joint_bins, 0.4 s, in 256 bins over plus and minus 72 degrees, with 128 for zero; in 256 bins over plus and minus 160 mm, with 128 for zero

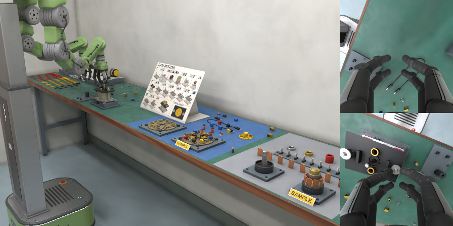R joints -32 -4 43 74 118 151 39, 434 21 127, -1 0 -100, -34 94 0, 14, tips 18 -15 147, 18 15 147, -18 14 146, -18 -14 147. L joints 17 -21 72 51 46 -128 -120, 462 318 108, 0 0 -100, 85 53 0, 23, tips 19 19 146, 18 -20 146, -18 -19 146, -18 19 146. Torso joints 760. Base. Camera -642 -2010 641, 60 74 -30, 78 -63 -2

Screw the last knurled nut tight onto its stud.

131 131 115 142 119 138 191 22 128 128 128 128 127 128 128 128 128 128 128 128 128 128 128 128 128 128 128 46 128 128 128 128 128 128 128 128 128 128 128 128 128 128 128 128
